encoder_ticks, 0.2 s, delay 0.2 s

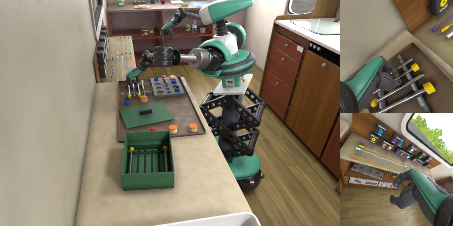R joints 106 66 -73 112 76 -77 37, 558 -233 179, 0 1 -100, 99 17 0, 30, tips 15 25 124, 24 69 125, 7 69 125, -10 40 66, -21 39 60. L joints -49 124 52 115 58 -73 101, 554 265 21, -1 0 -100, -83 -56 0, 0, tips 15 -37 124, 16 -56 125, 6 -44 71, -10 -40 63, -21 -39 57. Torso joints 154. Base. Camera -277 1524 779, 35 -77 -54, -91 -42 0
3252,2800,1217,3323,2913,1176,2466,30,15,25,124,24,69,125,7,69,125,-10,40,66,-21,39,60,1488,3464,2635,3359,2711,1221,3194,0,15,-37,124,16,-56,125,6,-44,71,-10,-40,63,-21,-39,57,154,0,0,2048

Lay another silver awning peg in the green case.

3252,2801,1217,3324,2913,1176,2466,30,15,24,124,24,69,125,7,69,125,-10,40,66,-21,39,60,1512,3455,2642,3367,2733,1206,3175,0,16,-46,121,18,-47,122,6,-44,67,-10,-40,59,-20,-40,55,154,0,0,2048
